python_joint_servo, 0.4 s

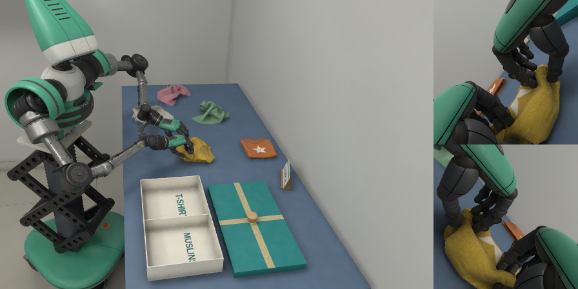R joints 49 22 -66 99 18 -35 19, 525 121 38, 42 27 -87, 48 74 47, 15, tips 16 33 124, 21 62 126, 4 64 125, -13 64 123, -29 66 110. L joints 65 70 -93 132 -13 -63 85, 484 205 38, 48 14 -87, -88 16 -46, 15, tips 15 -33 123, 21 -62 126, 4 -65 125, -14 -63 123, -29 -64 110. Torso joints 229. Base. Camera 909 -1297 990, -14 84 -52, 98 21 7
right.servo_j([0.854, 0.386, -1.150, 1.732, 0.308, -0.619, 0.340])
right.gripper.move(0.015)
right.move_thumb(0.016, 0.033, 0.124)
right.move_index(0.021, 0.062, 0.126)
right.move_middle(0.004, 0.064, 0.125)
right.move_ring(-0.013, 0.064, 0.123)
right.move_little(-0.029, 0.066, 0.110)
left.servo_j([1.135, 1.218, -1.629, 2.297, -0.224, -1.106, 1.484])
left.gripper.move(0.015)
left.move_thumb(0.015, -0.033, 0.123)
left.move_index(0.021, -0.062, 0.126)
left.move_middle(0.004, -0.065, 0.125)
left.move_ring(-0.014, -0.063, 0.123)
left.move_little(-0.029, -0.064, 0.110)
torso.move(0.229)
base.move(0.000, 0.000, 0.000)

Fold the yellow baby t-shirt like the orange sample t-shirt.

right.servo_j([0.850, 0.391, -1.148, 1.748, 0.305, -0.627, 0.343])
right.gripper.move(0.032)
right.move_thumb(0.015, 0.024, 0.124)
right.move_index(0.021, 0.070, 0.125)
right.move_middle(0.004, 0.070, 0.125)
right.move_ring(-0.013, 0.070, 0.122)
right.move_little(-0.027, 0.072, 0.109)
left.servo_j([1.134, 1.217, -1.628, 2.306, -0.223, -1.115, 1.481])
left.gripper.move(0.032)
left.move_thumb(0.015, -0.024, 0.125)
left.move_index(0.021, -0.071, 0.126)
left.move_middle(0.004, -0.071, 0.126)
left.move_ring(-0.013, -0.071, 0.122)
left.move_little(-0.028, -0.071, 0.109)
